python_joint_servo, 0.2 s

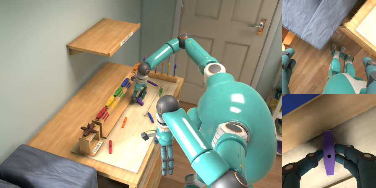R joints 93 88 -92 112 -97 65 -5, 460 -368 37, 12 -8 -99, -61 -79 -1, 18, tips 0 -18 145, 12 17 147, -12 17 147. L joints 116 104 -66 131 -56 101 -13, 301 300 292, 0 0 -100, 34 -94 0, 126, tips 0 75 145, 12 -74 147, -12 -74 147. Torso joints 449. Base. Camera 334 991 1063, 6 -81 -59, -99 -11 4
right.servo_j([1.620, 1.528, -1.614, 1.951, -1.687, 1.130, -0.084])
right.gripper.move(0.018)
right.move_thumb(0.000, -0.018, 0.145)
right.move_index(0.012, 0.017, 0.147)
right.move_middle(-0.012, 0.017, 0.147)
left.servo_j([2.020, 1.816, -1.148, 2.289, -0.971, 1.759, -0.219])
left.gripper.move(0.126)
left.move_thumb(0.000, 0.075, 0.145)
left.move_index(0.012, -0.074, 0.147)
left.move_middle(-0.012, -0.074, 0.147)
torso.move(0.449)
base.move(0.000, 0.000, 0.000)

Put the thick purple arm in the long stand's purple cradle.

right.servo_j([1.626, 1.532, -1.610, 1.954, -1.680, 1.140, -0.077])
right.gripper.move(0.001)
right.move_thumb(0.000, -0.007, 0.141)
right.move_index(0.012, 0.007, 0.143)
right.move_middle(-0.012, 0.008, 0.143)
